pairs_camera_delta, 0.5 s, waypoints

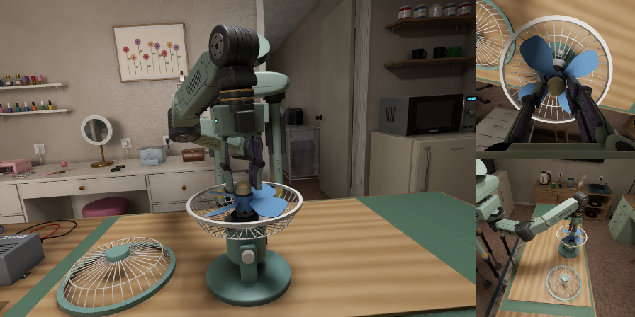R 9 43 503, 7 97 21, 96 -12 27, 40. Base. Camera 366, -6 -98 -21

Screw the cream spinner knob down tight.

position x=+0 y=+0 z=+0 rotation rx=+0.8 ry=+12.5 rz=+2.7 grip=-16
